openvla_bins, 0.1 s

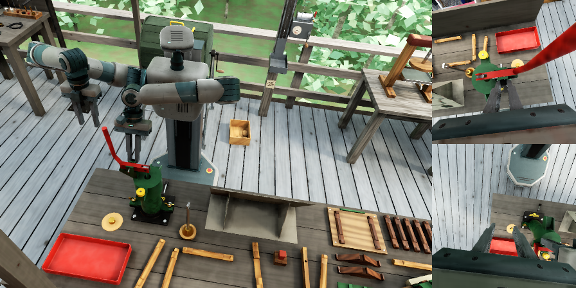R -499 -86 1131, -9 75 66, 99 15 -4, 50. L -325 58 1134, -12 89 44, -99 -15 4, 18. Base. Camera 1206, 8 -69 -72

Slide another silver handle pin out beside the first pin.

128 128 128 128 128 128 100 128 123 133 128 128 128 0 128 128 128
